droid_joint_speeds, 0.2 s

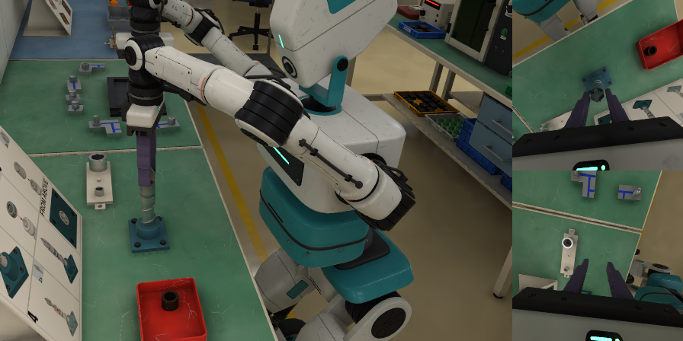R joints 134 65 -97 106 -62 115 -38, 358 -328 201, 0 0 -100, -100 8 0, 44. L joints 129 0 -105 74 -49 89 43, 421 -52 162, 1 0 -100, 42 91 1, 38. Torso joints 198. Base. Camera 631 879 747, -38 -77 -51, -92 39 9

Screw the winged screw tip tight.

[0.00, -0.01, 0.00, 0.00, 0.00, 0.00, 0.00, 0.65, 0.28, -0.10, -0.42, -0.03, 0.43, -0.20, 1.86, 0.70, -0.001, 0.000, 0.000, 0.00]
